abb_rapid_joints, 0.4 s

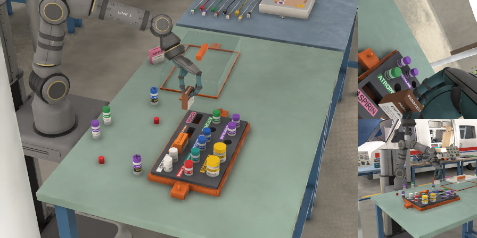R joints -57 5 -38 104 -32 47 35, 496 85 138, -2 -26 -97, 100 -6 -1, 15, tips 12 25 104, 18 52 106, 3 53 105. Torso joints 466. Camera 1003 -1361 1120, -29 77 -58, 94 34 -1
MoveAbsJ [-57.1,5.0,-38.0,103.7,-31.5,46.5,35.2], vmax, fine, tool0;
g_MoveTo 15.2;
Set_thumb [11.9,24.6,104.5];
Set_index [17.9,51.7,105.8];
Set_middle [3.0,53.1,104.7];
Set_torso [465.7];

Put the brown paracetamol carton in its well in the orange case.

MoveAbsJ [-47.6,9.9,-40.4,107.9,-22.9,31.4,21.1], vmax, fine, tool0;
g_MoveTo 0.3;
Set_thumb [13.4,37.7,100.7];
Set_index [17.2,41.8,102.6];
Set_middle [3.5,49.9,103.3];
